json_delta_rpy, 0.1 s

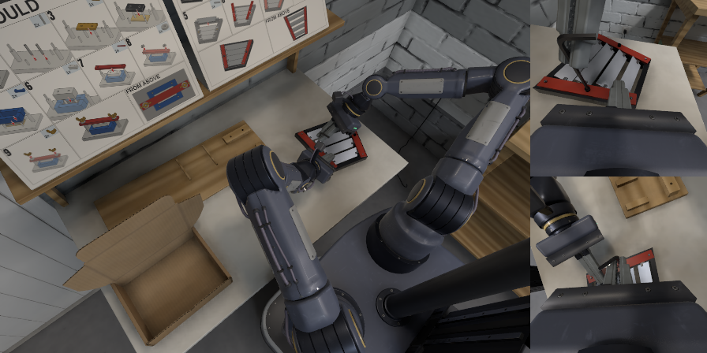R 432 -262 916, 24 54 -81, 91 -42 -1, 4. L 377 -260 855, 0 -88 -47, -100 -1 0, 0. Base. Camera 146 322 1755, 32 -36 -88, -70 -71 4

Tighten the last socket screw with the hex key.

{"right": {"position": {"x": -0.3, "y": 0.8, "z": 1.1}, "rotation": {"roll": 0.1, "pitch": 0.0, "yaw": -0.4}, "grip": 0.00}}
